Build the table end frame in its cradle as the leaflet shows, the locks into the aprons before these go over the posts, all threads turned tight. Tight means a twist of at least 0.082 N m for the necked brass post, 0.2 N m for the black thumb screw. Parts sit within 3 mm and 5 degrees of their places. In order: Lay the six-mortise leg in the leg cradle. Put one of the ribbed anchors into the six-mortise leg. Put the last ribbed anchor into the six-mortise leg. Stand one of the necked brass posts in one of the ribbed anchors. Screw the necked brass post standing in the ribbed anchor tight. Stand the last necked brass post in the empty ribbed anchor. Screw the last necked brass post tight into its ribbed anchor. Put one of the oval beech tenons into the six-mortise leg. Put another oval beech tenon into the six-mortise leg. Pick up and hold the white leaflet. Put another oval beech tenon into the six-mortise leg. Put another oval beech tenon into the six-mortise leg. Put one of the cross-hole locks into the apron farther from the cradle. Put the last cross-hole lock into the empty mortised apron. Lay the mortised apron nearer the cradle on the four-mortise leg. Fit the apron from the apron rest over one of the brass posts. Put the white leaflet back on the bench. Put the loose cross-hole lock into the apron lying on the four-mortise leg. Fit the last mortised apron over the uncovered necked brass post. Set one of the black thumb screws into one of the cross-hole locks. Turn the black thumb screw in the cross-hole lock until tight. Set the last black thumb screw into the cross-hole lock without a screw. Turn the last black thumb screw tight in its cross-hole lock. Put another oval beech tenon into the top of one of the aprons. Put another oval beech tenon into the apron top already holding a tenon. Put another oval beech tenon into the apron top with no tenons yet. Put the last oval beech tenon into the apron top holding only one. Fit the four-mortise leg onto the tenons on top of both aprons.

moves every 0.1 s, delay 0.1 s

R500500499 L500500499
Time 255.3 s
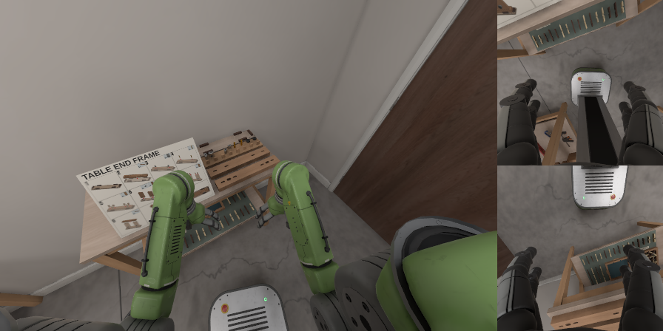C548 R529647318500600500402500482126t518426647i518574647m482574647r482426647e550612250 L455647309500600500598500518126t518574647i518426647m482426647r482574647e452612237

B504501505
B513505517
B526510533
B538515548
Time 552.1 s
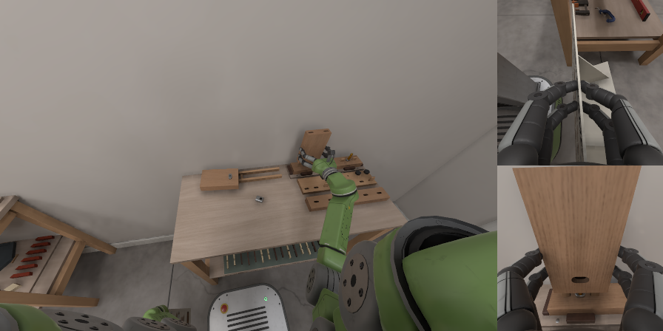C548 R576632393485517597599500515097t518443647i518556646m482556647r482443646e553628262 L420756200510571430401502488000t518503645i518491645m482491645r482504645e455647234

R500496499
R500503499
R500505499
R500505498
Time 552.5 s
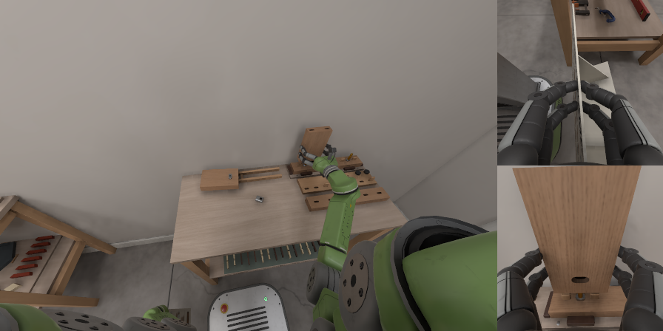C548 R576630393485518597599500515097t518443647i518556646m482556647r482443646e553627262 L420756200510571430401502488000t518503645i518491645m482491645r482504645e455647234

R500507498
R500509499
R500510499
R500509499
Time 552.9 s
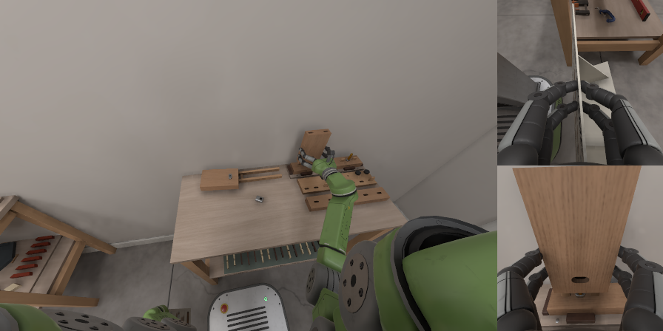C548 R576634393485518597599500515097t518443647i518556646m482556647r482443646e553628262 L420756200510571430401502488000t518503645i518491645m482491645r482504645e455647234

R500510499
R500510498
R500510498
R500510498
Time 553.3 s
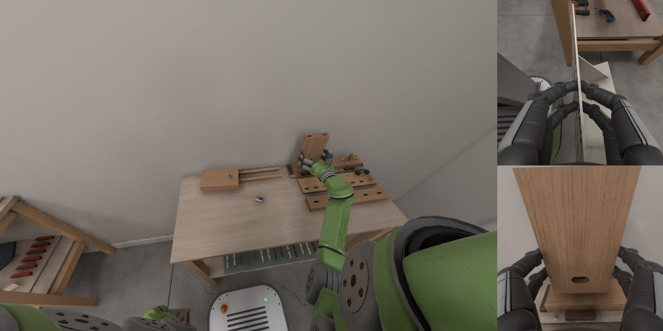C548 R576639393485517597599500516097t519443647i518556646m482556647r482443646e553630262 L420756200510571430401502488000t518503645i518491645m482491645r482504645e455647234

hold
hold
hold
hold
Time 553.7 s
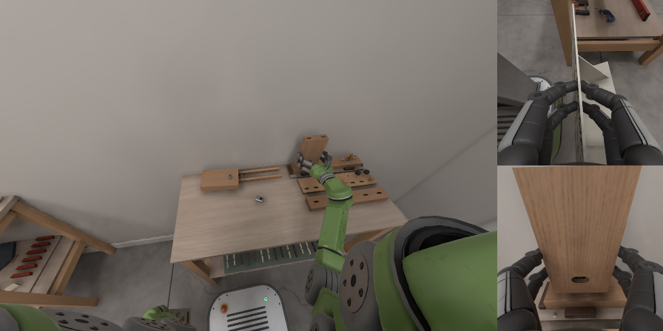C548 R576641393485517597599500515097t519443647i518556646m482556647r482443646e553630262 L421756200510571430401502488000t518503645i518491645m482491645r482504645e455647234

R500498500
R500494499
R500491499
R501490499
R500493499
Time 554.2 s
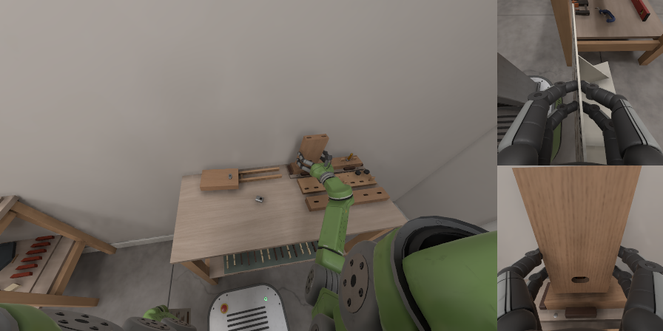C548 R575640393485518597599500515097t519443647i518556646m482556647r482443646e553630262 L420756200510571430401501488000t518503645i518491645m482491645r482504645e455647234

hold
hold
hold
R500493499
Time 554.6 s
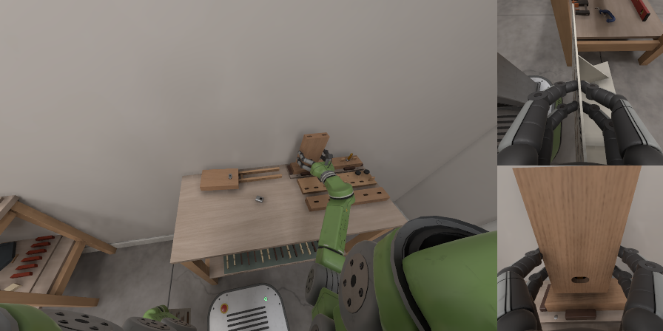C548 R576638393485518597599500515097t519443647i518556646m482556647r482443646e553630262 L420756200510571430401502488000t518503645i518491645m482491645r482504645e455647234

R500487499
R499481498
R499479498
R499481499
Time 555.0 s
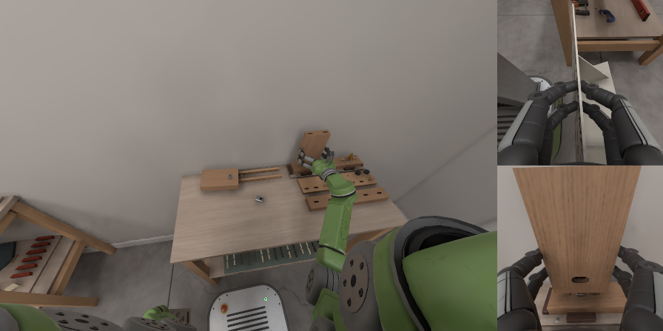C548 R575634393485518597599500515097t519443647i518556646m482556647r482443646e553629262 L420756200510571430401501488000t518503645i518491645m482491645r482504645e455647234

R499487499
R499496499
R500502499
R500505499
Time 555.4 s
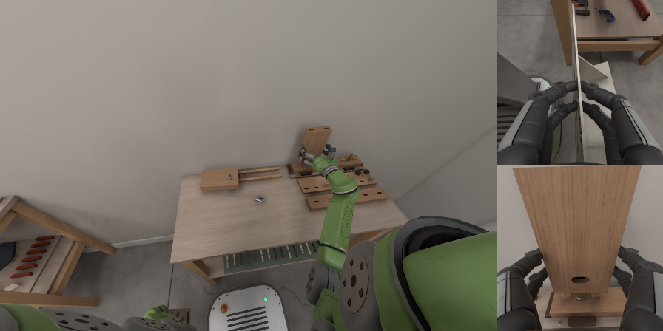C548 R575630393485518597599500515097t519443647i518556646m482556647r482443646e553627262 L420756200510571430401502488000t518503645i518491645m482491645r482504645e455647234

R500505499501500500500
R500506499
R500509498
R500510498
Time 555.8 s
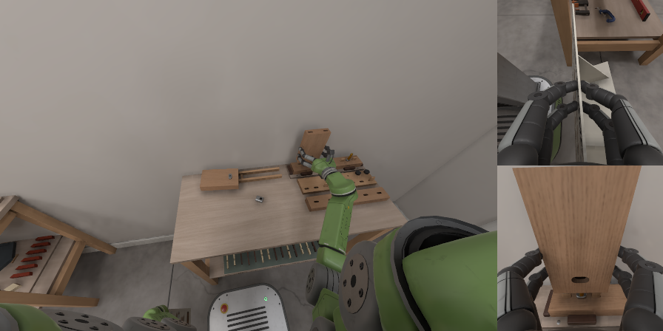C548 R575633393485517597599500515097t519443647i518556646m482556647r482443646e553628262 L420756200510571430401502488000t518503645i518491645m482491645r482504645e455647234

R500510499
R500510499
R500510499
R500510498
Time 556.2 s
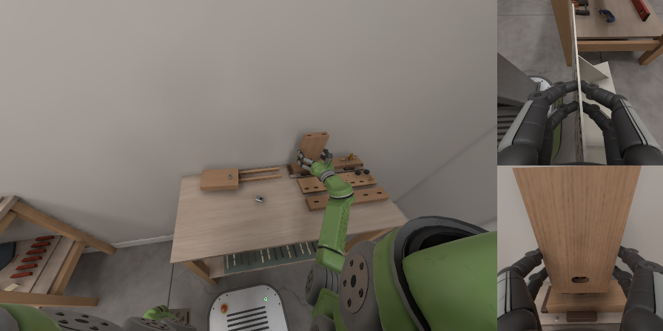C548 R575638393485517597599500515097t519443647i518556646m482556647r482443646e553630262 L420756200510571430401502488000t518503645i518491645m482491645r482504645e455647234

R500509499
R500505499
R500501499
hold
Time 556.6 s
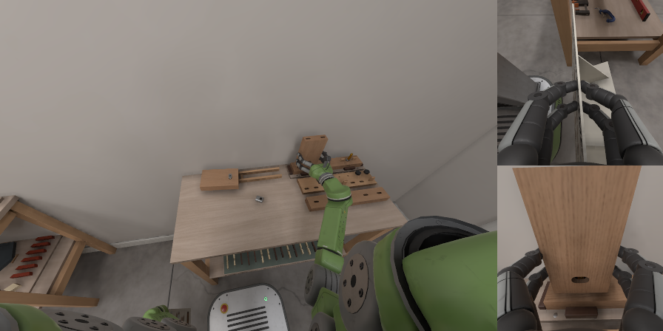C548 R575642393485517597599499515097t519443647i518556646m482556647r482443646e553631262 L420756200510571430401501488000t518503645i518491645m482491645r482504645e455647234

hold
hold
R501499498
hold
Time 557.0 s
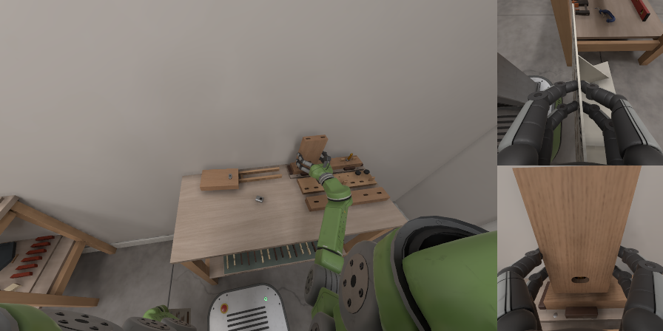C548 R575642393485517597599499515097t519443647i518556646m482556647r482443646e553631262 L420756200510571430401502488000t518503645i518491645m482491645r482504645e455647234

R501501498
R500502499
R500503499
R500503499
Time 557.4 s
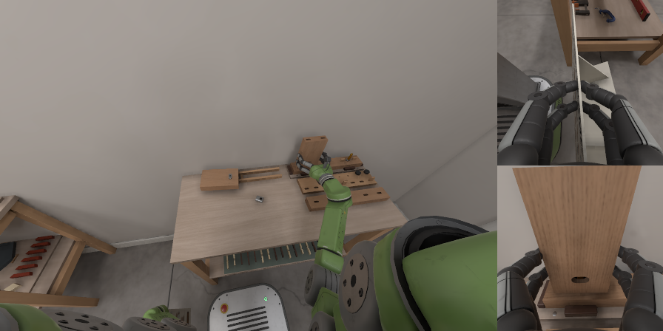C548 R575643393485517597599500515097t519443647i518556646m482556647r482443646e553631262 L420756200510571430401502488000t518503645i518491645m482491645r482504645e455647234

R500505498
R500506499
R500507499
hold
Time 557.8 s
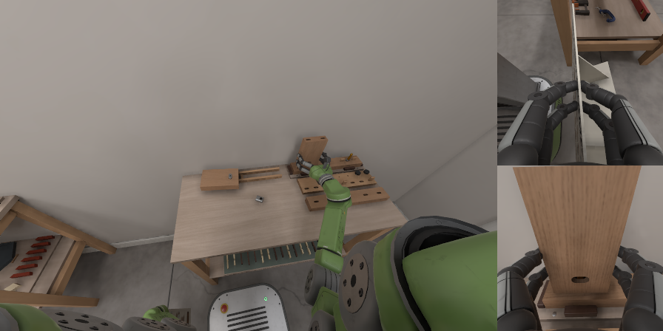C548 R576643394485516598599500515097t519443647i518556646m482556647r482443646e553632263 L421756201510571430401502488000t518503645i518491645m482491645r482504645e455647235

hold
R500501499 Lt501474483i499537474m499537473r499469479
R500497499
R500493499
R500490499e500493500 Le501501500
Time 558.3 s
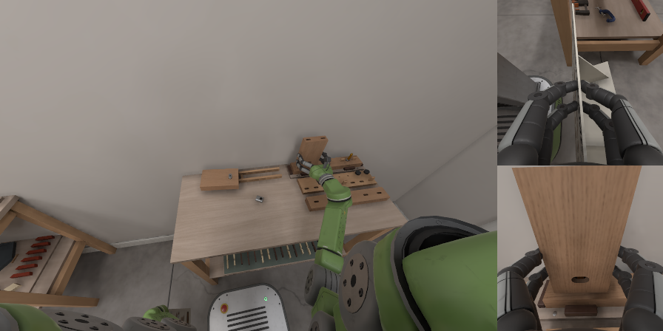C548 R575643393485517597599500515097t519443647i518556646m482556647r482443646e553631262 L420756200510571430401502488000t519503645i518491645m482491645r482504645e455647234

R500491499
hold
hold
hold
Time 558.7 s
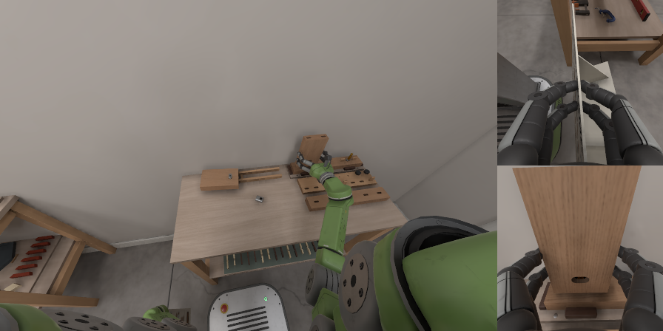C548 R575640393485517597599500515097t519443647i518556646m482556647r482443646e553630262 L420756200510571430401502488000t519503645i518491645m482491645r482504645e455647234

R500501499
R500504499
R500505499
R500506499
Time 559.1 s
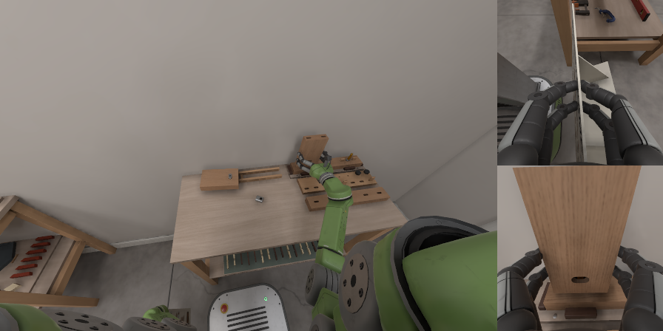C548 R575641393485516597599499515097t519443647i518556646m482556647r482443646e553630262 L420756200510571430401502488000t519503645i518491645m482491645r482504645e455647234

R500508499
R500510500
R500512500
R499514500
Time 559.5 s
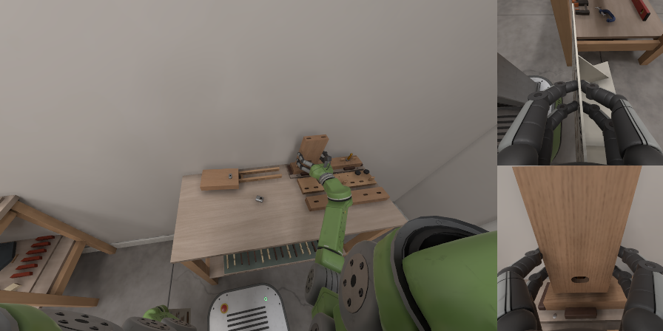C548 R576641394485515598599499515097t519443647i518556646m482556647r482443646e553630263 L421756201510571430401502488000t519503645i518491645m482491645r482504645e455647235

hold
Rt499532498i501450492m501449492r501553491
Ri501450492m501449492r501553491
Ri501451493m501449493r501553492
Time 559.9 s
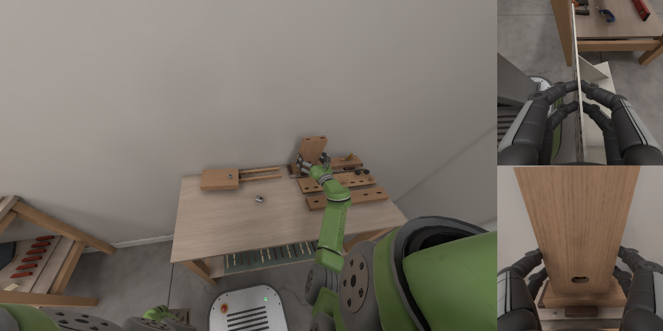C548 R575643394485516598599500515097t519443647i518556646m482556646r482443646e553631263 L421756201510571430401502488000t519503645i518491645m482491645r482504645e455647235

R500506500i501451492m501449492r501553492
R500501500i501451492m501449492r501553492
R500495499i501451492m501449492r501553492
R500490500i501451493m501449492r501553492
R500486500i501451493m501449492r501553492
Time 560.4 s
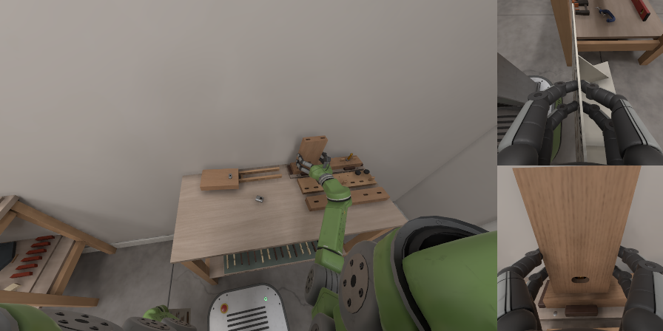C548 R575643393485517597599500515097t518443647i518556646m482556647r482443646e553630262 L420756200510571430401502488000t519503645i518491645m482491645r482504645e455647234

R500488499i501451492m501449492r501553491
R500494498i501451492m501449492r501553491
Ri501451493m501449492r501553492
Ri501451493m501449492r501553492
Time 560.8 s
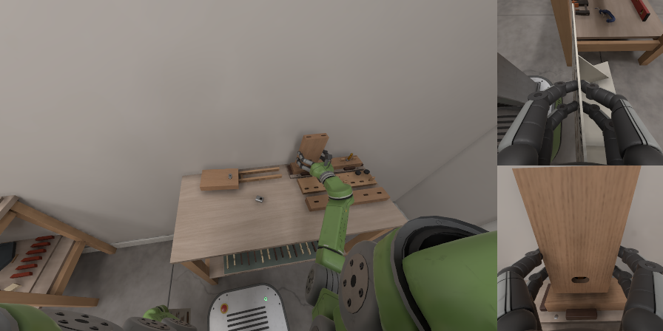C548 R575639393485517597599500515097t518443647i518556646m482556647r482443646e553629262 L420756200510571430401502488000t519503645i518491645m482491645r482504645e455647234

R501499499i501451493m501449492r501553492
R501504499i501451492m501449492r501553491
R501508498i501451492m501449492r501553491
R501508498i501451493m501449492r501553492
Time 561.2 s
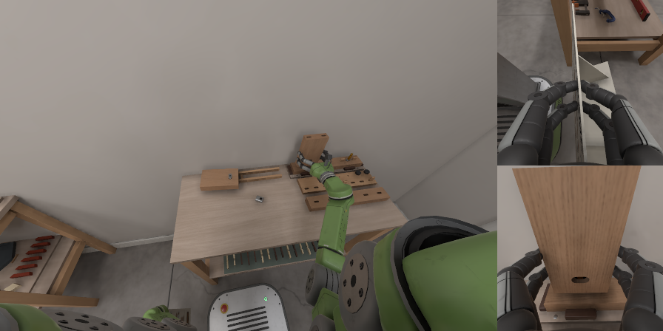C548 R575640393485517597599499515097t518443647i518556646m482556647r482443646e553630262 L420756200510571430401502488000t519503645i518491645m482491645r482504645e455647234

R500506499
R500508499
R500510499
R500512500
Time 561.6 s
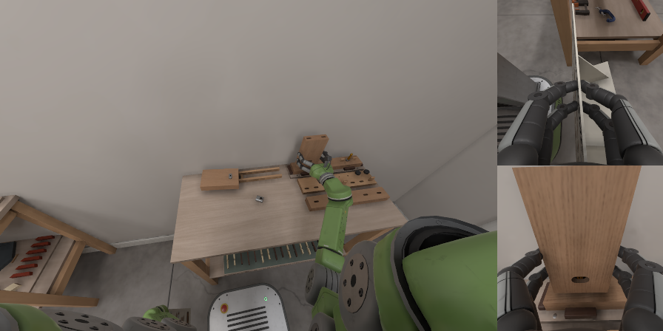C548 R576641394485516598599499515097t518443647i518556646m482556647r482443646e553630263 L421756201510571430401502488000t519503645i518491645m482491645r482504645e456647235

R500514500i501451492m501449492r501553491
Ri501451492m501449492r501553491
Ri501451493m501449492r501553492
Rt500533498i500449492m500450492r500552492 Lt499474483
